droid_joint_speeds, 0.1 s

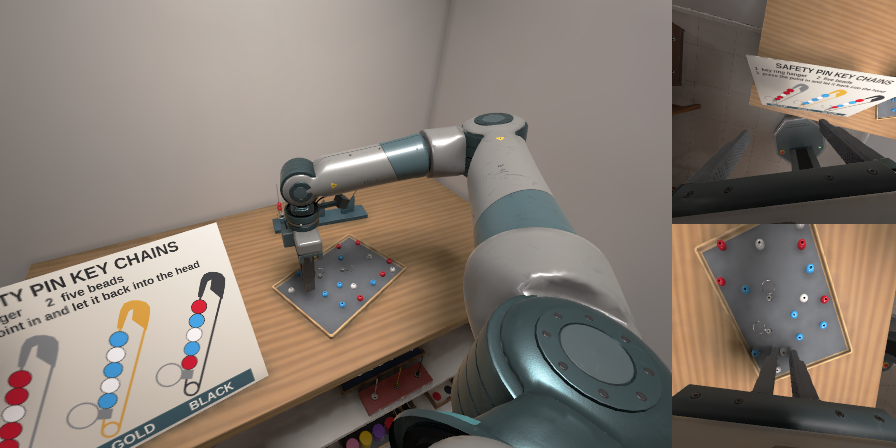R joints 93 68 -104 118 -94 80 -9, 500 -396 862, -1 0 -100, -85 53 0, 21. L joints 121 28 -91 104 -61 96 -103, 514 94 1172, 0 0 -100, 0 -100 0, 128. Torso joints 666. Base. Head -48 37. Camera 114 -66 1406, 54 -59 -60, -74 -67 0

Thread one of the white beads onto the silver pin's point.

[0.00, 0.00, 0.00, 0.00, 0.00, 0.00, 0.00, 0.84, 0.00, 0.00, 0.00, 0.00, 0.00, 0.00, 0.00, 0.00, 0.000, 0.000, 0.000, 0.00, 0.00, 0.00]
